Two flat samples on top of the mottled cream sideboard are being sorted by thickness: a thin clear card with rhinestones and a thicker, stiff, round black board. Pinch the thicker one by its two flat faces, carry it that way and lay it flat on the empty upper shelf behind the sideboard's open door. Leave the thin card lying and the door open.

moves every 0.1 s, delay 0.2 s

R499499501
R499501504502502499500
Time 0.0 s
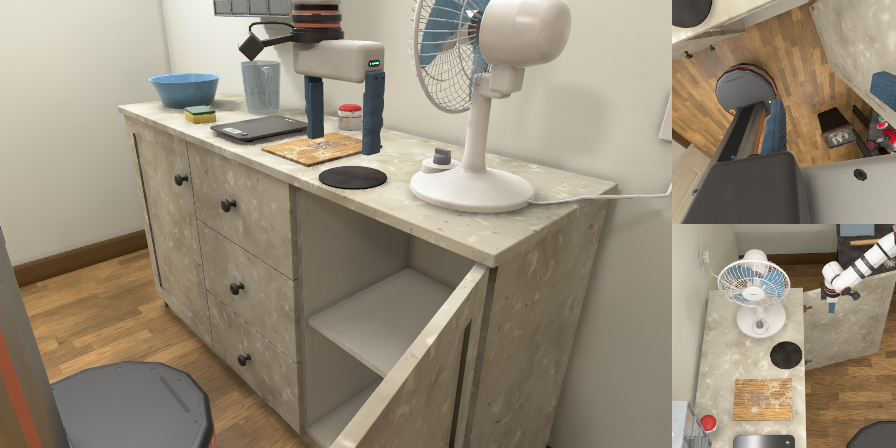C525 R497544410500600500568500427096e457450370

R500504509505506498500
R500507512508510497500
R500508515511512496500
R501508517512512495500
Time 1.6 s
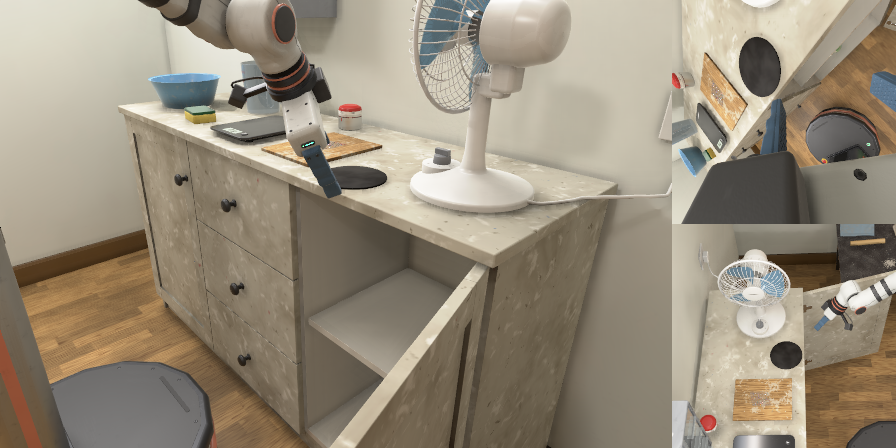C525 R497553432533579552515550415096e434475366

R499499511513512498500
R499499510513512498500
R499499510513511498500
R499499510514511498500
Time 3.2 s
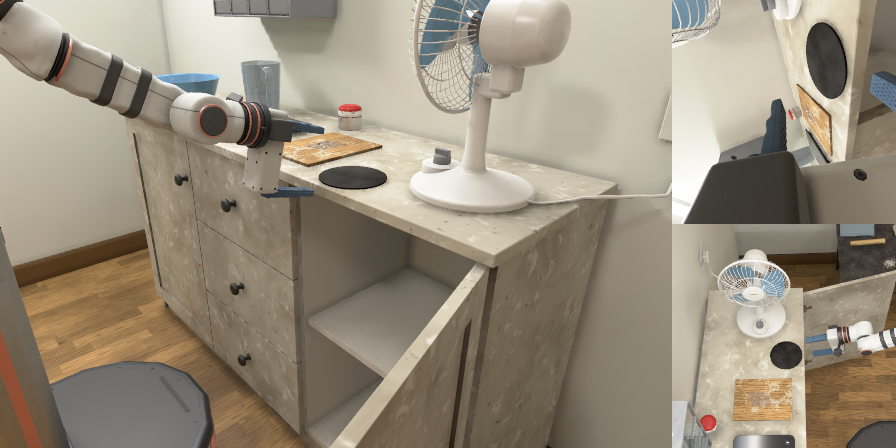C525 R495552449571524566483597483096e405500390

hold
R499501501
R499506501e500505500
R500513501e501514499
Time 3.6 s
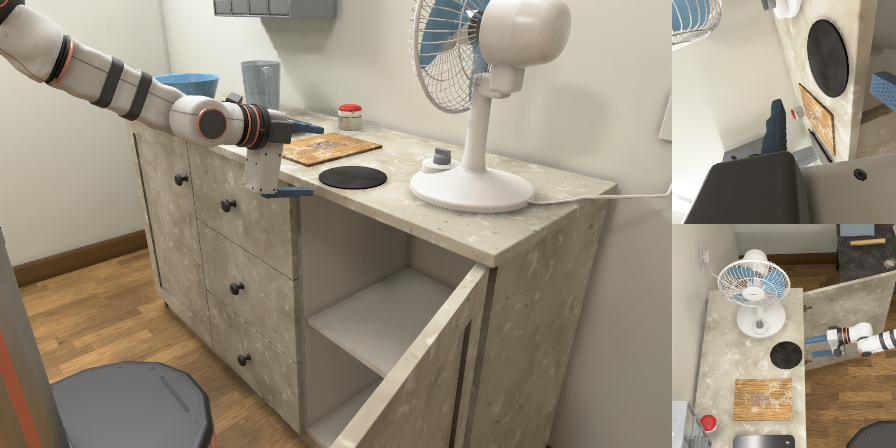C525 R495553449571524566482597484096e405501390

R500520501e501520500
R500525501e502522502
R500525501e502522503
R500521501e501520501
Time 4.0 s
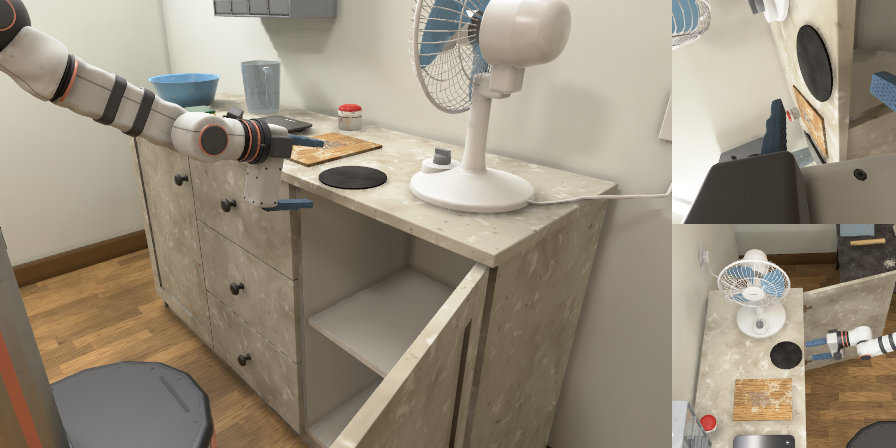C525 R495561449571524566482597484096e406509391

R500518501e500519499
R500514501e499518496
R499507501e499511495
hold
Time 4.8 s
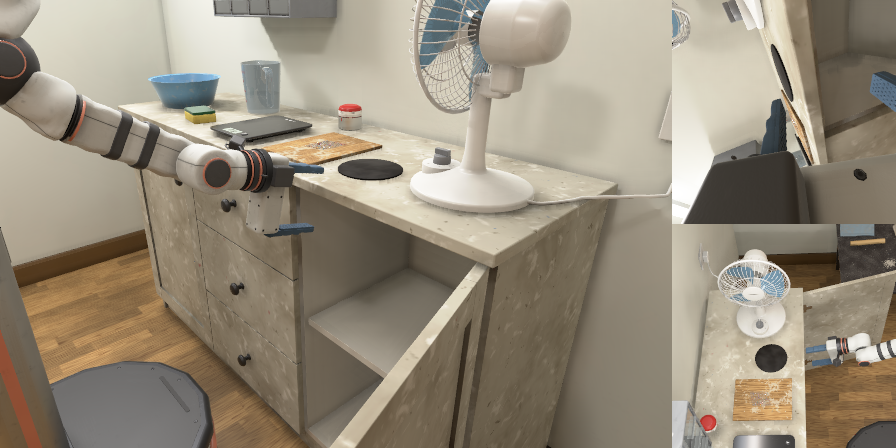C525 R495570449571524566482597484096e405518390

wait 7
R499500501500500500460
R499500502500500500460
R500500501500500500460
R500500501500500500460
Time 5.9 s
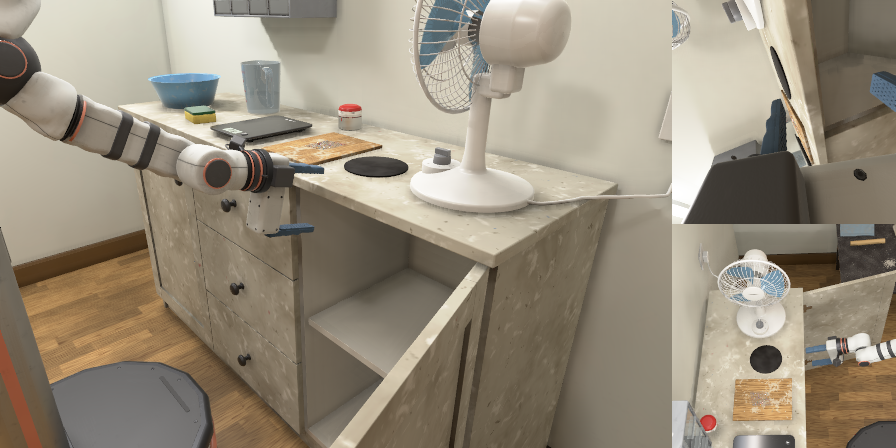C525 R495570449571524566482597484091e405518390

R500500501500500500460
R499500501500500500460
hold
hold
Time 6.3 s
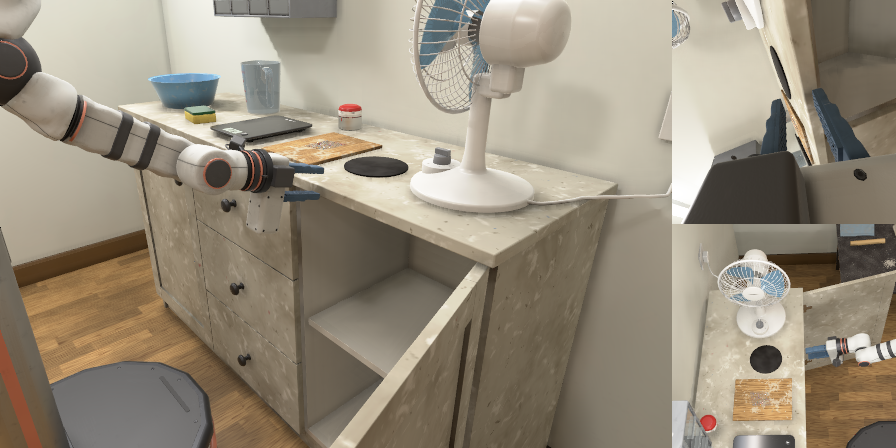C525 R495570449571524566482597484010e405518390

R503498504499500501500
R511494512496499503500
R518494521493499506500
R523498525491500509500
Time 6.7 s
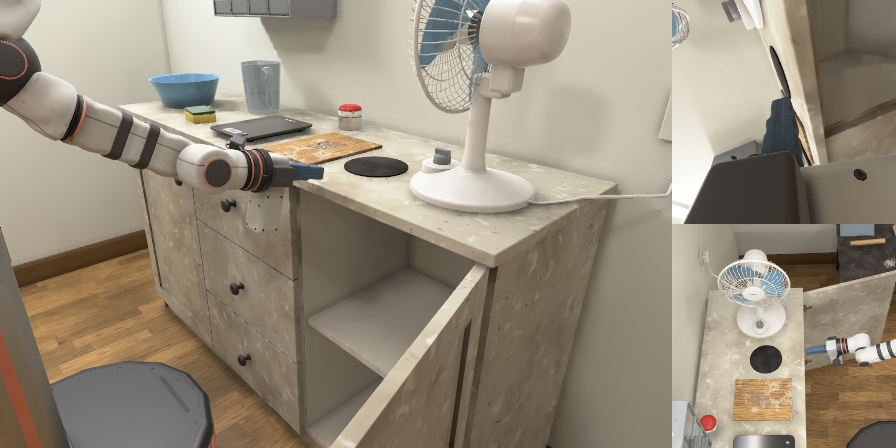C525 R496570451571526566481597483000e407519390

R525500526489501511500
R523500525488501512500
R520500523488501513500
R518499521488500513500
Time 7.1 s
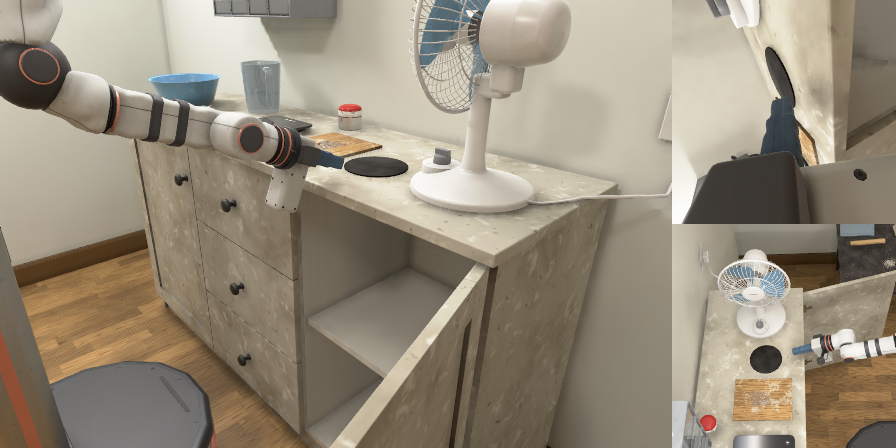C525 R506569461566545561468590469000e415522399

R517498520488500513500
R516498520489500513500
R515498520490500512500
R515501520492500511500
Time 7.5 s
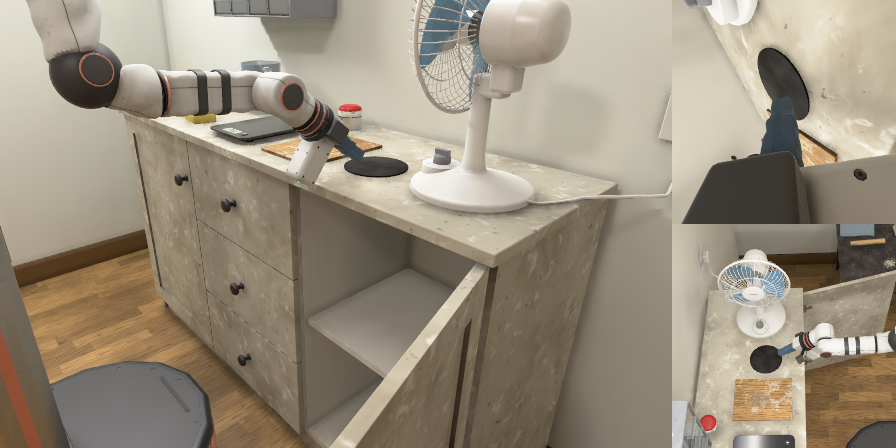C525 R514568471555566550452575454000e427522413

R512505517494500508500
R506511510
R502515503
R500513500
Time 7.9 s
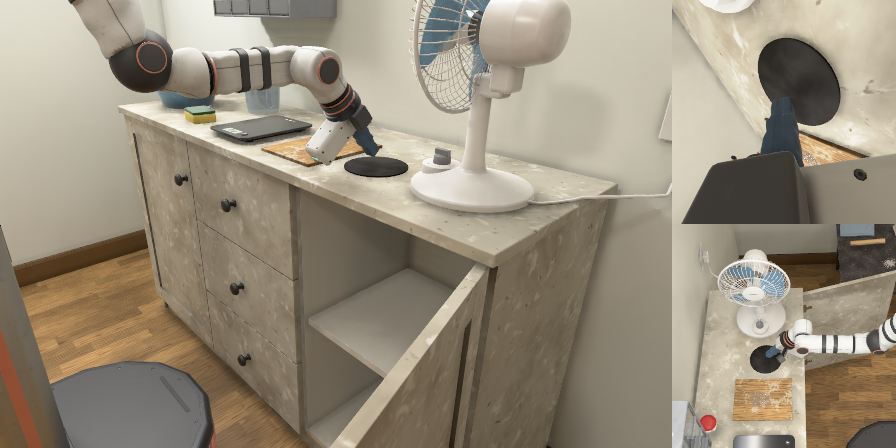C525 R521570479545579542442562447000e436519426

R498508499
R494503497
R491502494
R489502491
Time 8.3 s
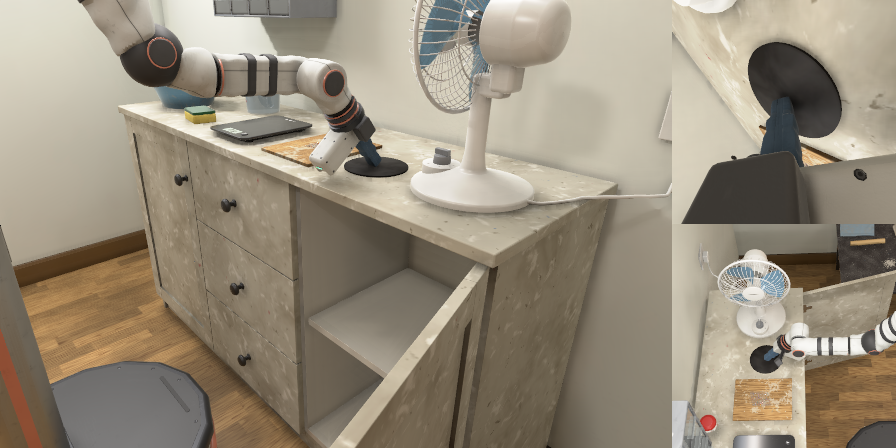C525 R521575479545578542443562447000e436519426

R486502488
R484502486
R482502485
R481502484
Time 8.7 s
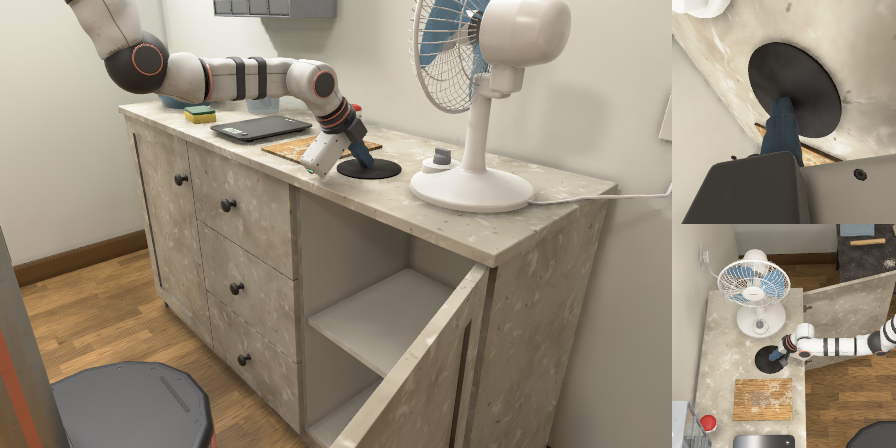C525 R516575475546578542443562447000e430522420

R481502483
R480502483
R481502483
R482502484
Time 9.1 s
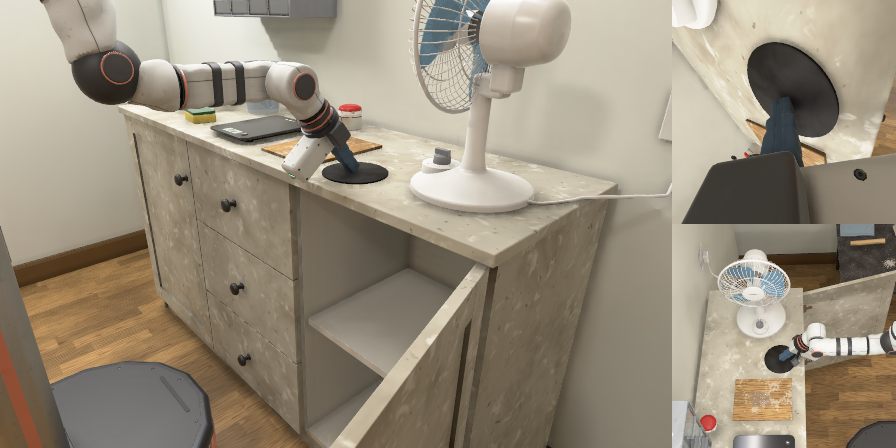C525 R508575467546578542443562447000e423523410

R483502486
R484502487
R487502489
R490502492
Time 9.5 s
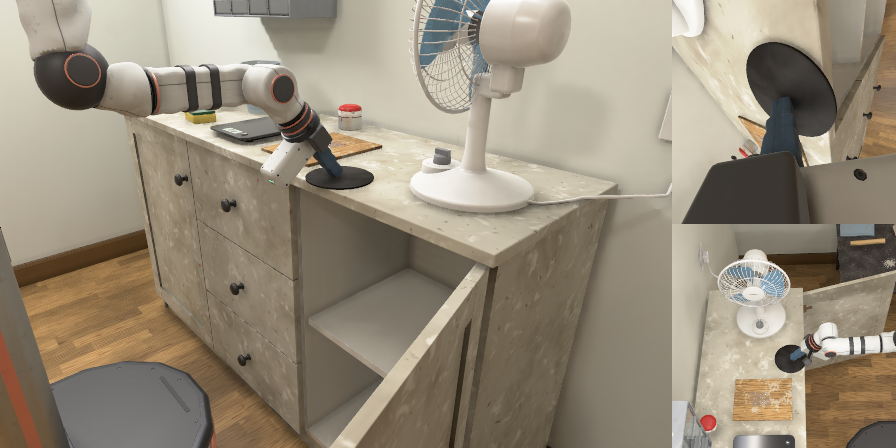C525 R500575460546578542443562447000e417522402

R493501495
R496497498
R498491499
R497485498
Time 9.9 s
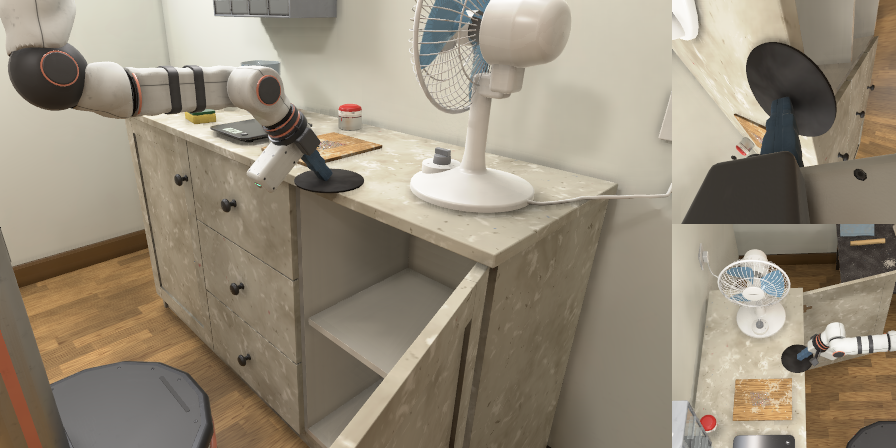C525 R497574457546578542443562447000e415521398

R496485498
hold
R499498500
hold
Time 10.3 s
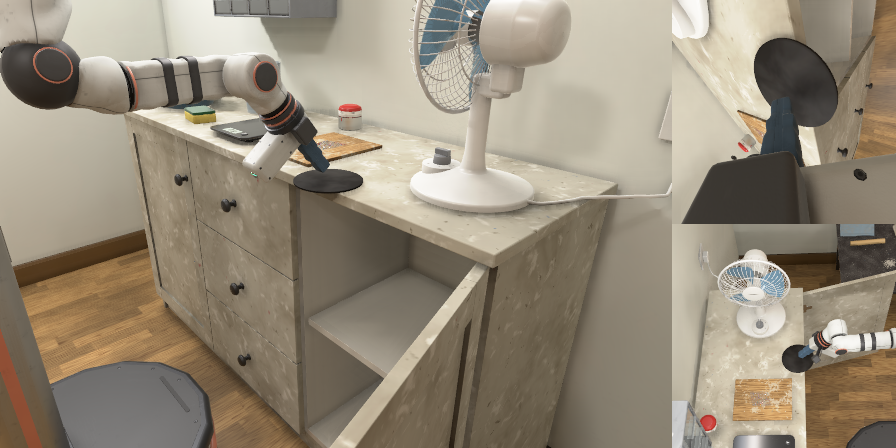C525 R496569456545579542442562447000e415521395

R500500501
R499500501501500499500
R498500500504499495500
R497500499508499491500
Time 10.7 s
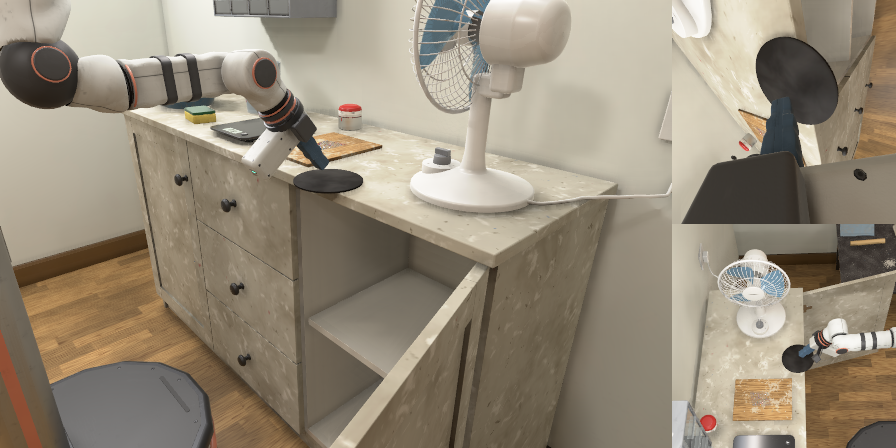C525 R496569456545578542443562447000e415520395

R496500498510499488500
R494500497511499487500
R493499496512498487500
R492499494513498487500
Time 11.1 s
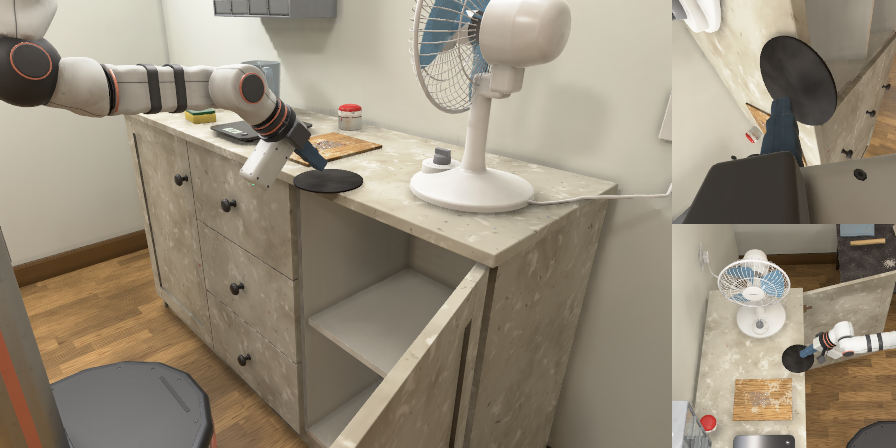C525 R495569455555565552453576455000e408518390

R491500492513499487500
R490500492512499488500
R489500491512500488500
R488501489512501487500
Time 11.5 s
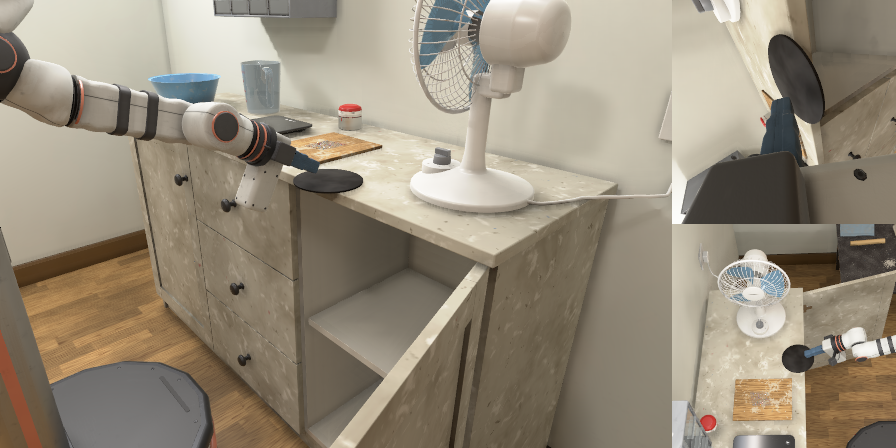C525 R491569452564542564470591470000e403516386

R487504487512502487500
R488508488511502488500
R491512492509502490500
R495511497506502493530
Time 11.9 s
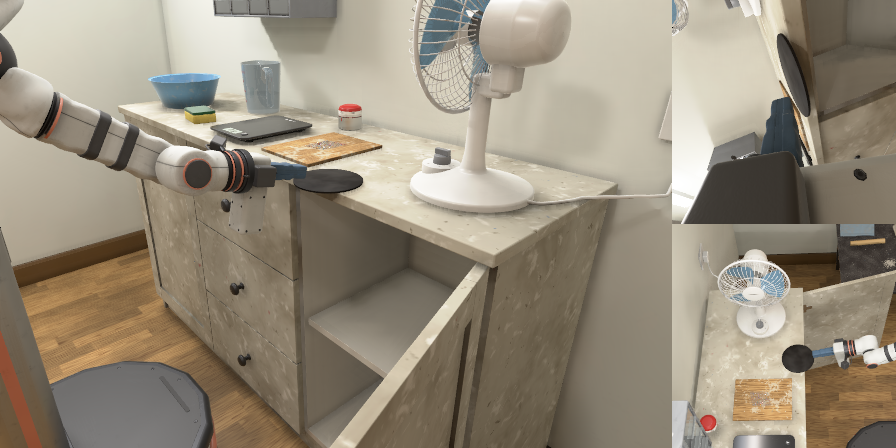C525 R486570446571517569488599488000e400517390

R498506500
hold
R500500500500500500500
hold
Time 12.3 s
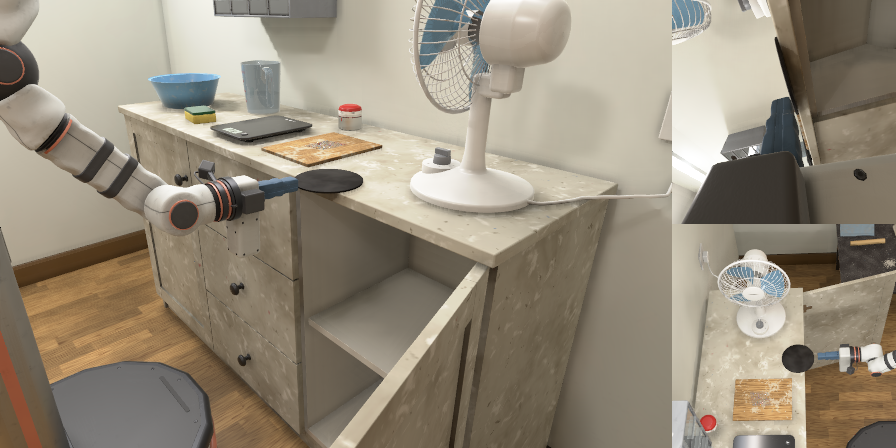C525 R484574445573505568496600496009e402520394

hold
R501500503
R505501507501500499500
R511502511502500498500
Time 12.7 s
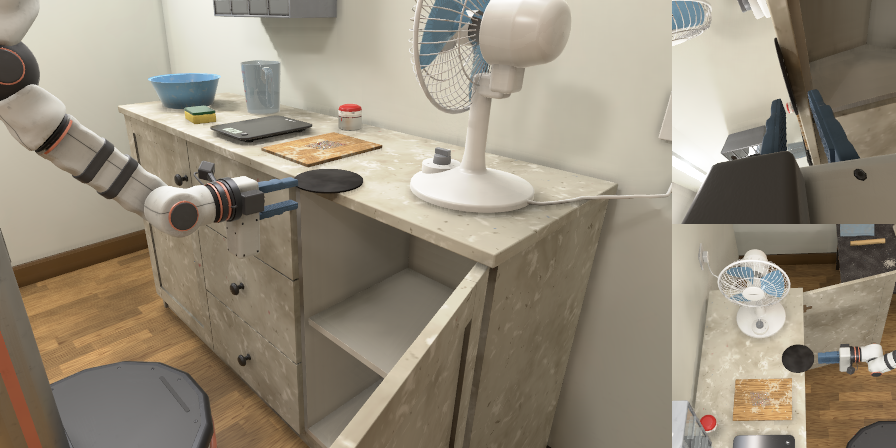C525 R484574444573505568496600496030e402520394

R515503515
R516503515501500499500
R512503512501500498500
R507502508
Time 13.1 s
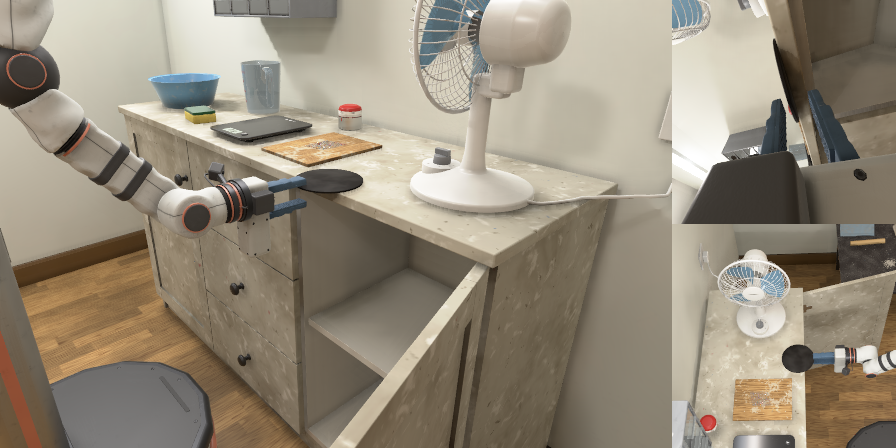C525 R489575449573502568499600499030e408522401

R503501503
hold
hold
R500499501500501500470
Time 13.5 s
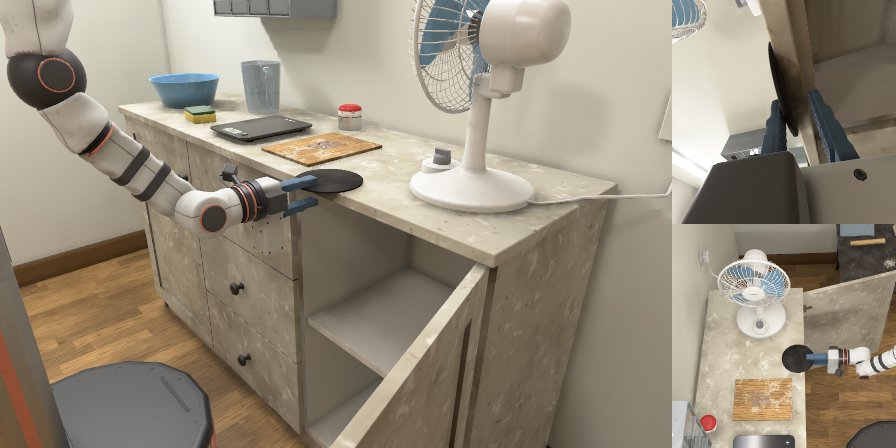C525 R492576452573500568500600500030e411523404

hold
R499500501500500500500
hold
hold
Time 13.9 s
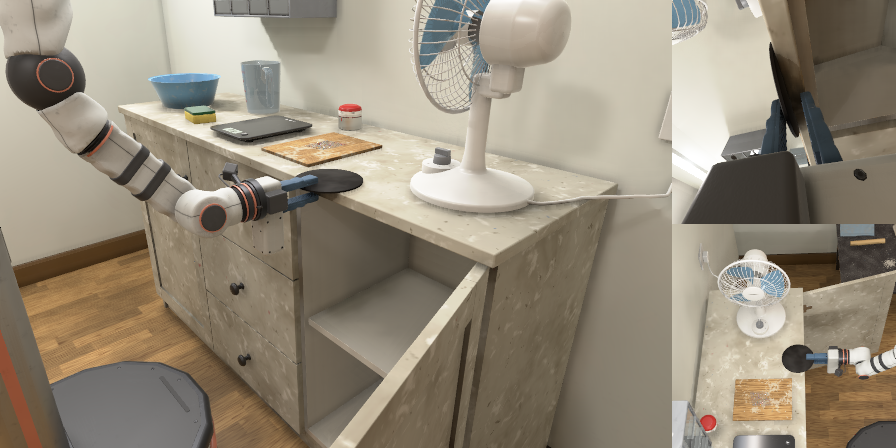C525 R492575452573500568500600500004e410523404

R500494501
R500488501
R499484501
R499482501
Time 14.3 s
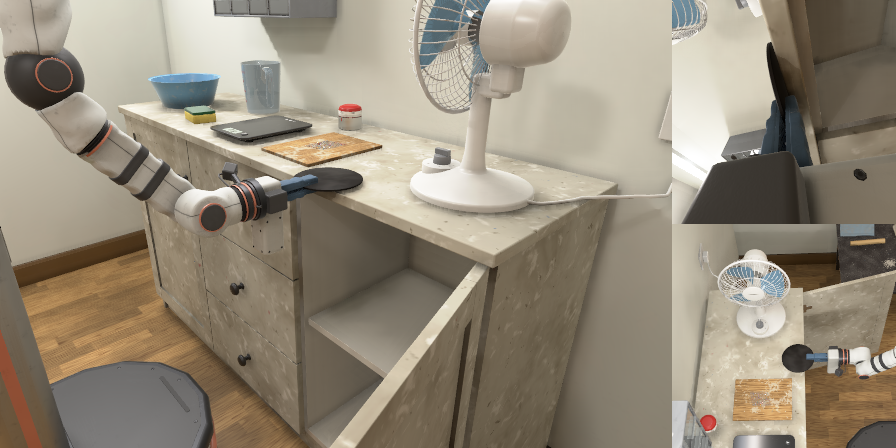C525 R492574452573500568500600500004e409523402

R499487501
hold
hold
R496499492
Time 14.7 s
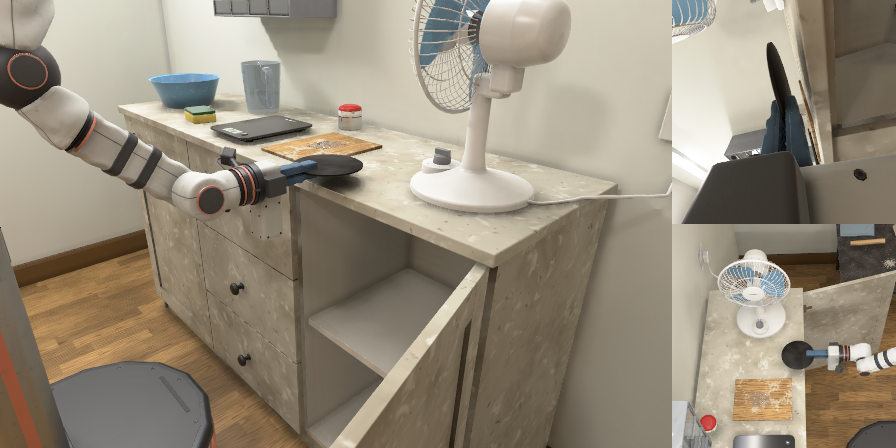C525 R492568452573500568500600500004e406521398

R490498482
R485497472
R482496465
R480496463
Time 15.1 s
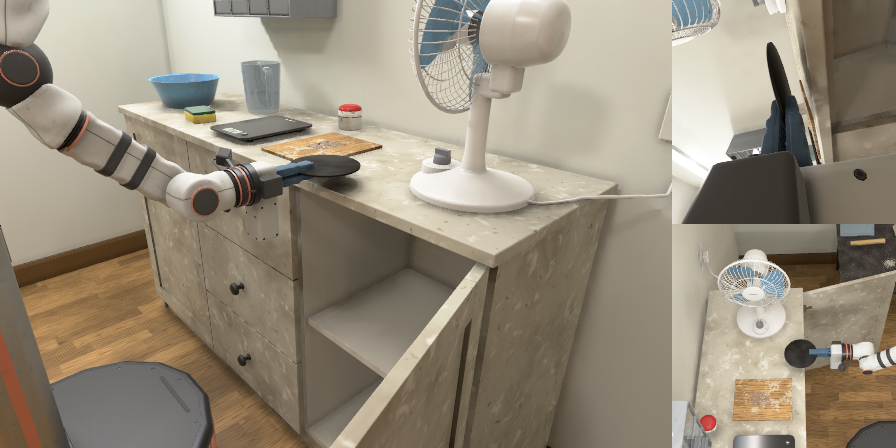C525 R489567446573500568500600500004e403519392

R481496464
R485497471
R489498480
R495499490
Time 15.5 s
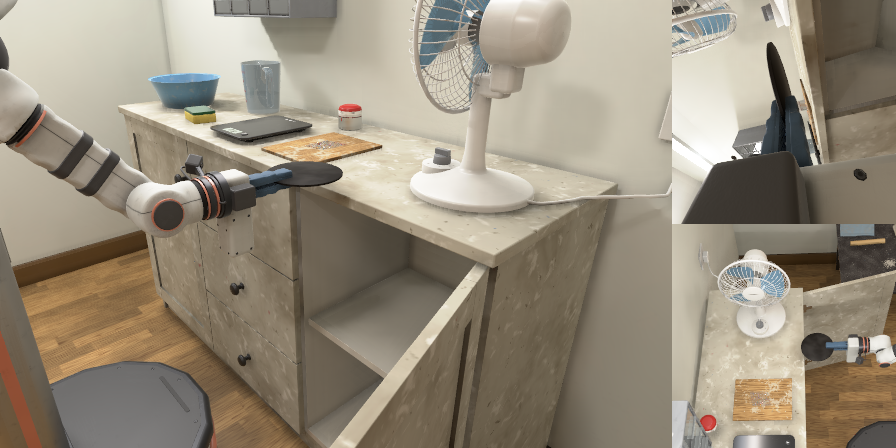C525 R481566430573501568500600499004e400512381

R499499498
hold
R500500501
hold
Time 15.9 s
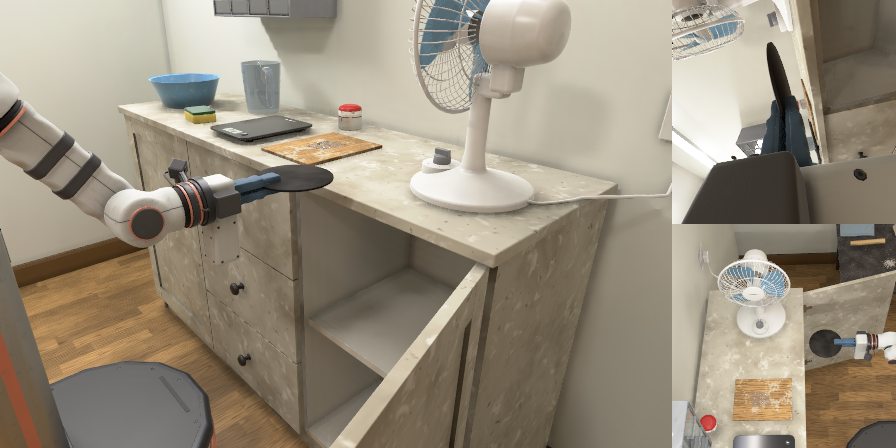C525 R479565426573500568500600500004e399511380

R500502501
R500505501e501505500
R500508502e500509499
R500510502e500511499
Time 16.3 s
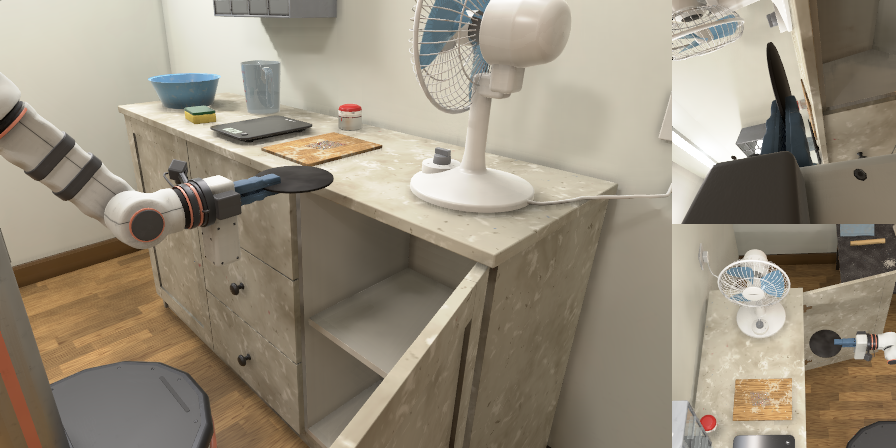C525 R479567425573500568500600500004e399512380

R500513501e501514500
R500517501e501517500
R500520501e501520501
R500522501e502522502
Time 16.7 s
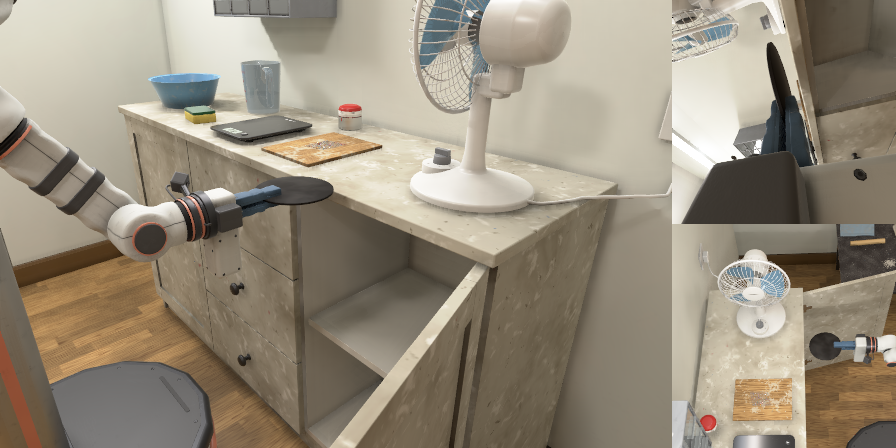C525 R479573426573500568500600500004e399519380

R500524501e502523503
R500524501e502523503
R500520501e501520501
R500518501e500519500
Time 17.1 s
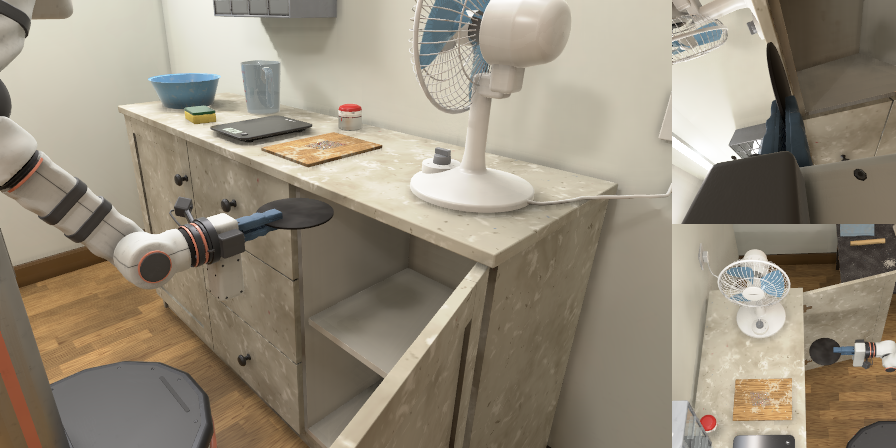C525 R479584426573500568500600500004e400529381

R500519501e500519500
R500518501e500519499
R500519501e500519499
R499520501e501520500
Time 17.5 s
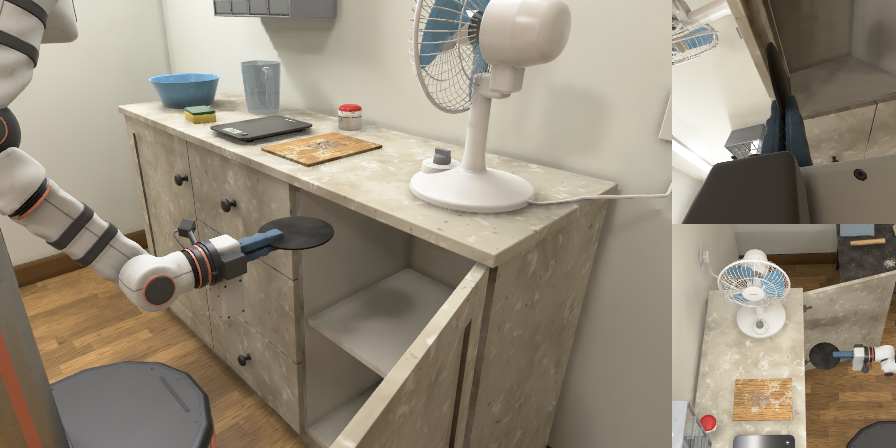C525 R479592426573500568500600500004e400537381

R500519501e500520500
R500520501e501520500
R500520501e501520500
R500518501e500519499
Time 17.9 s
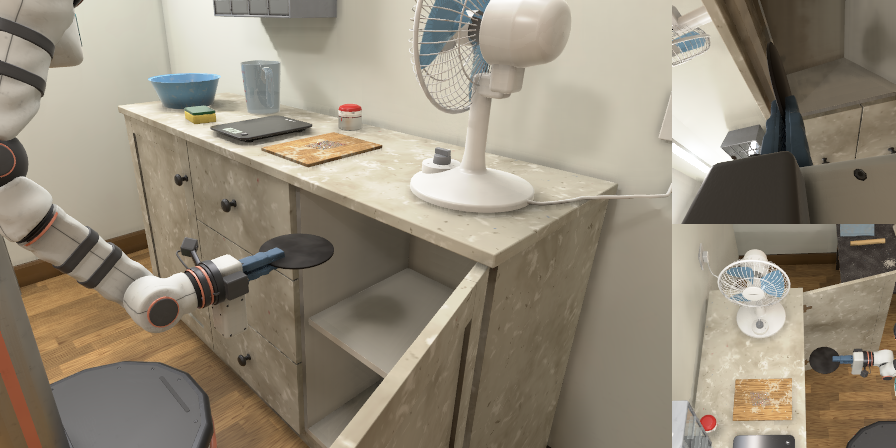C525 R479601426573500568500600500004e400546381

R500518501e500519499
R500520501e501520501
R500520501e501520501
R500519501e501520500
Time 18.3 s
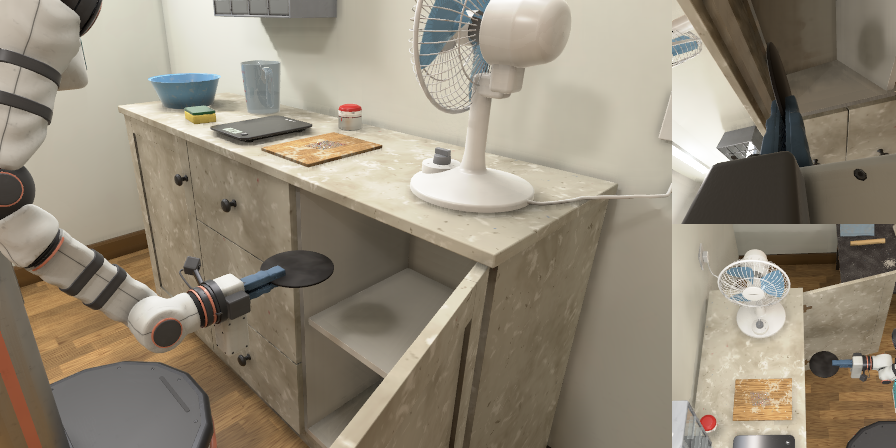C525 R479610426573500568500600500004e400555381

R500519500e500519499
R499519500e500520499
R499519501e500520499
R500520501e501521500
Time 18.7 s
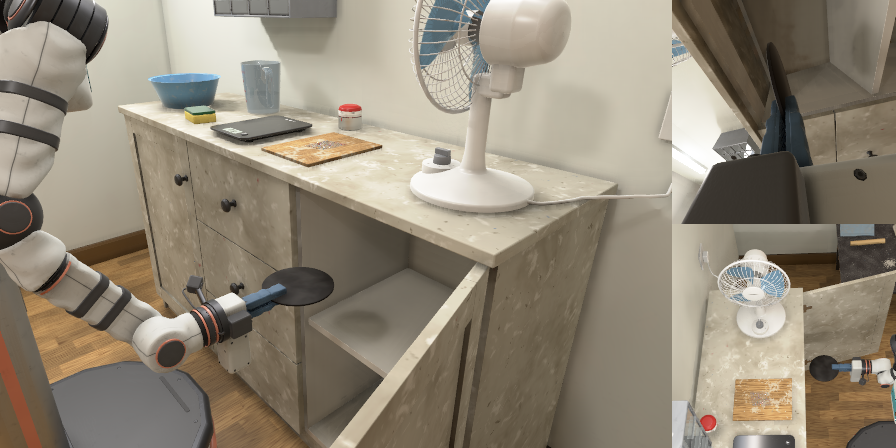C525 R479619426573500568500600500004e400564381

R500520501e501521500
R500520501e501521501
R500519501e501520500
R500518501e500519499
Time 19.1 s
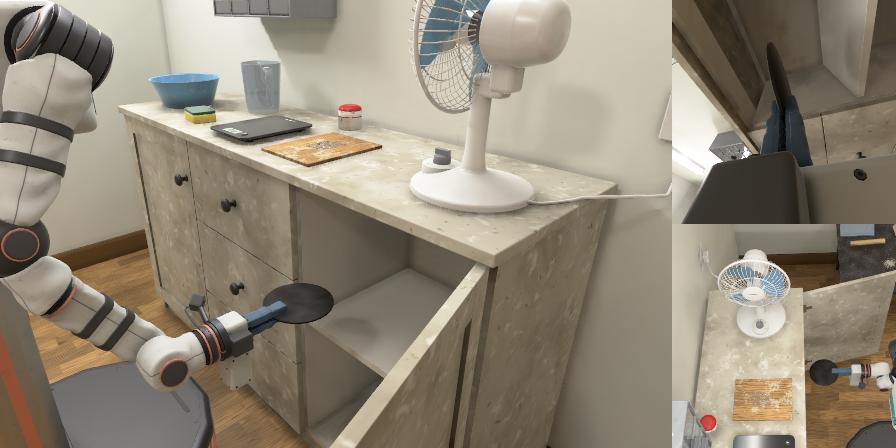C525 R479628426573500568500600500004e400573381

R500519500e501520500
R500519501e501519500
R500519501e500520500
R500521501e501521501
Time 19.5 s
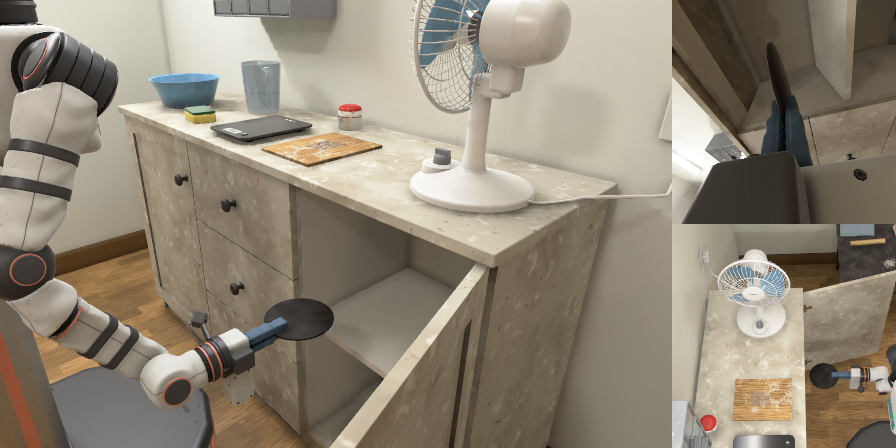C525 R479636426573500568500600500004e400582381

R500520501e501520500
R500518501e500519499
R500518500e500519499
R500520500e501520501
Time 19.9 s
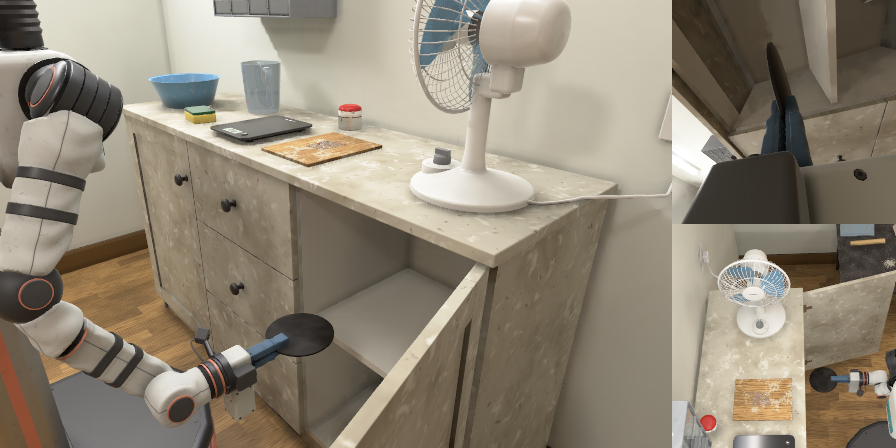C525 R479645426573500568500600500004e400591381

R500519501e501520500
R500519501e500520500
R500520500e500520500
R500518501e500519499
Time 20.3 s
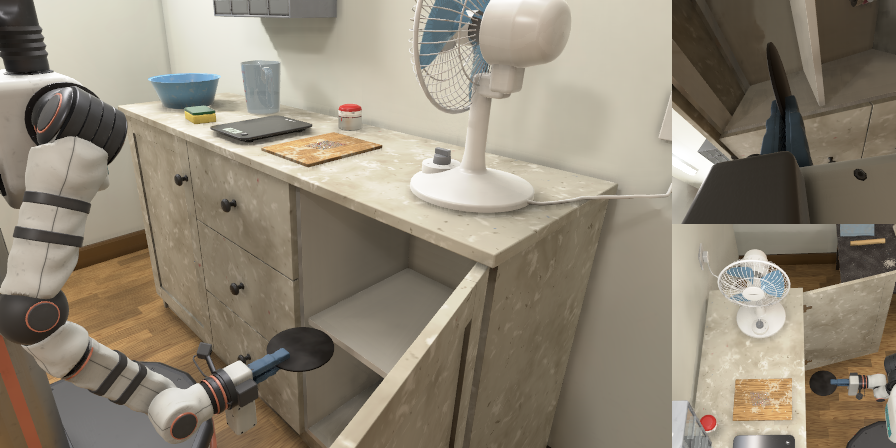C525 R479654426573500568500600500004e400600381

R500515501e499517497
R500512500e499515495
R500510500e499511497
R500506501e500507500
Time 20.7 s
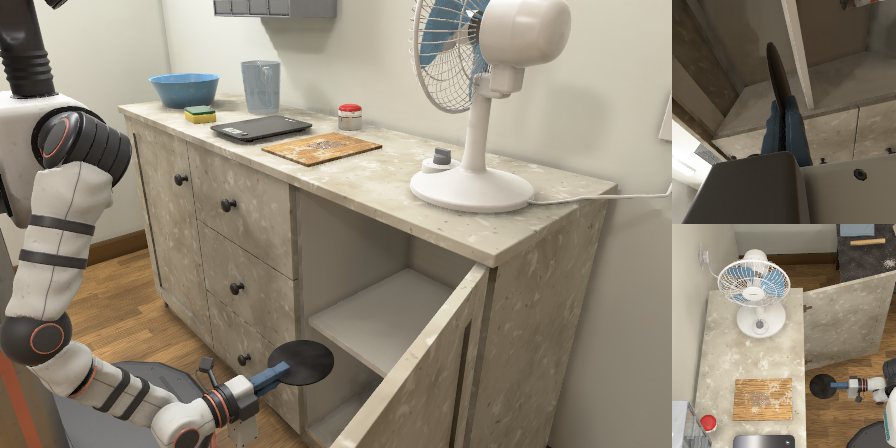C525 R479661426573500568500600500004e399607380

hold
hold
hold
hold
hold
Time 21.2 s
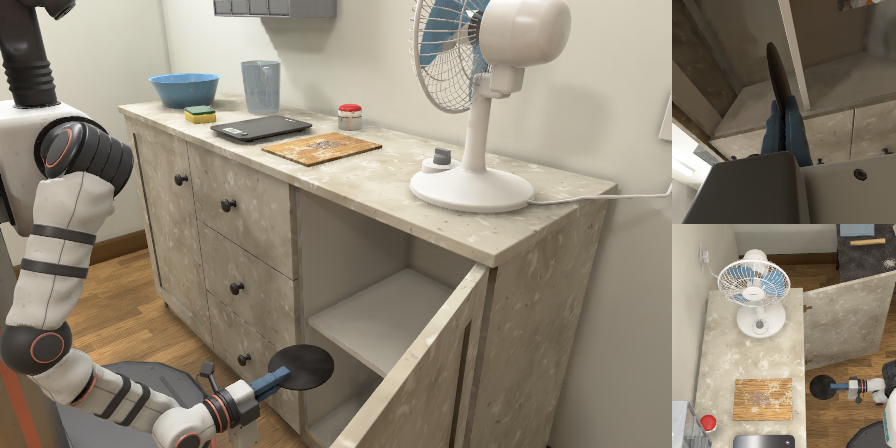C525 R479663426573500568500600500004e399609380

R507500507
R516500515
R526500524
R533501531
R537501534
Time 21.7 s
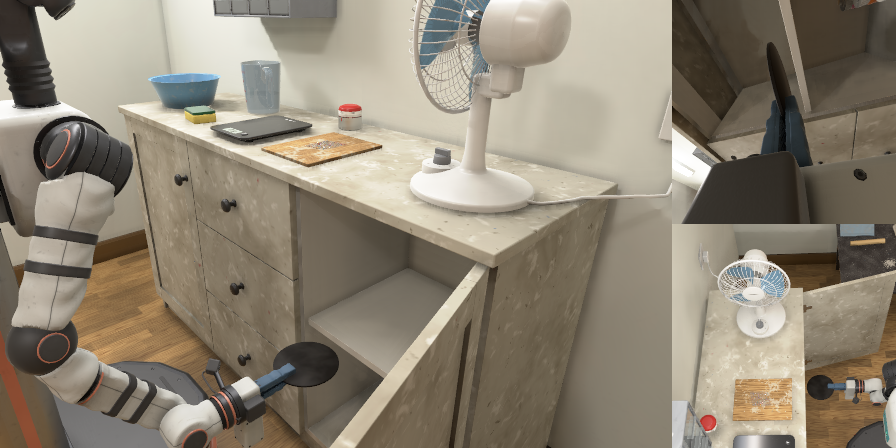C525 R484663430573500568500600500004e403612384

R537502534
R532503530
R526504524
R518505516
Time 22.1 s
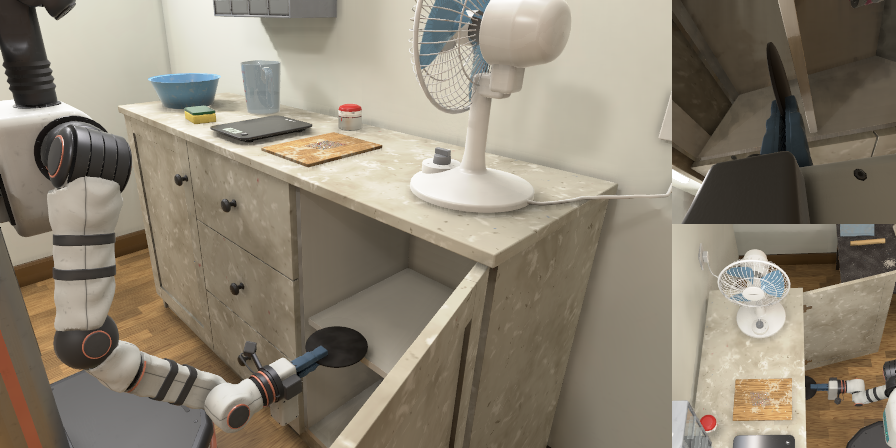C525 R500664445573499568501600501004e413618396

R511506510
R505506506
R502505503500500500536
hold
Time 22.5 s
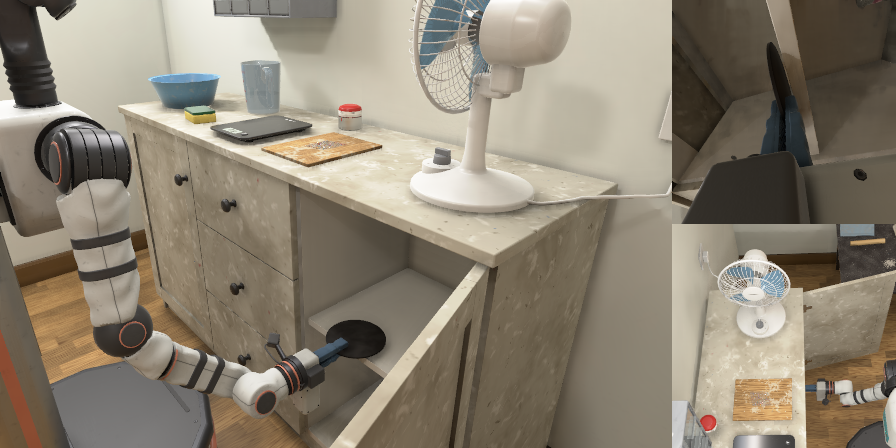C525 R507666452573500568500600500004e419620404

hold
hold
hold
hold
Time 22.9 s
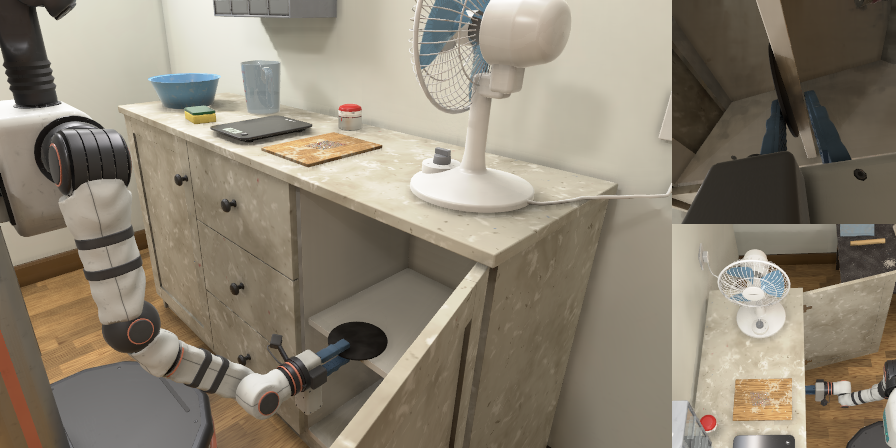C525 R507667452573500568500600500042e420620405

R499500500
R497499497498500502500
R493498494496500504500
R486498488
R481499483
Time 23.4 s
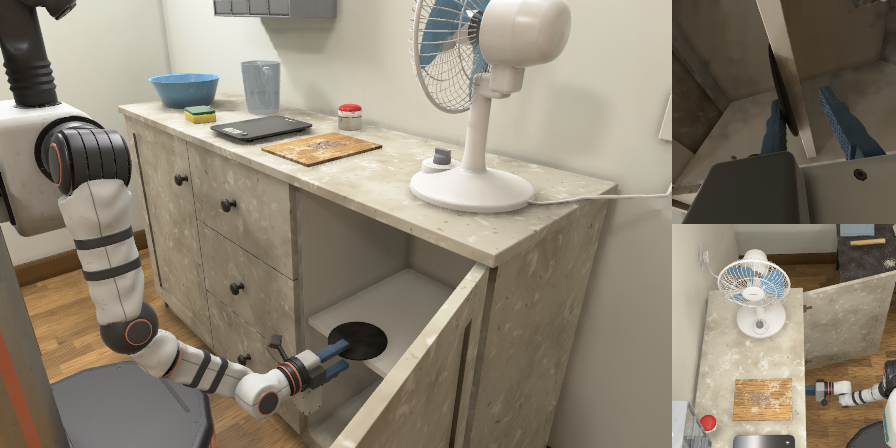C525 R507667451573503568498600498042e417619401

R485499486500500500500
R491499493
hold
hold
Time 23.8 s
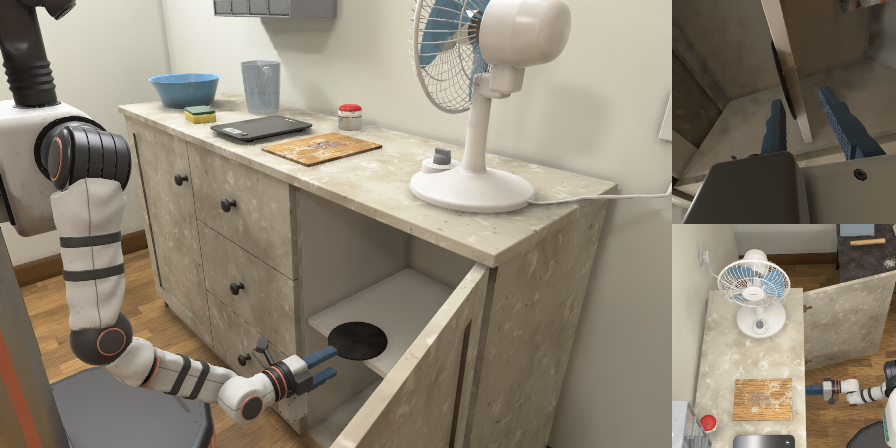C525 R500666445573505568496600496042e412618394

hold
R501504502
R503507505
R505505507
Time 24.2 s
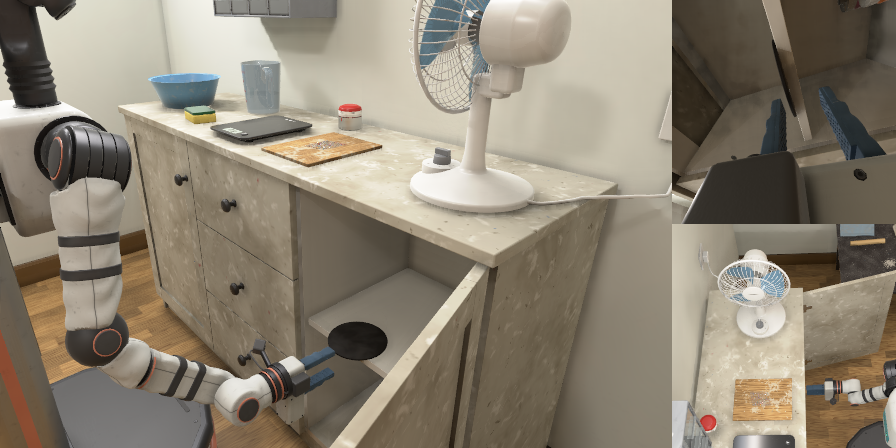C525 R500667445573505568496600496042e412618395

R507501508
R510499510
R513500512
R515500514
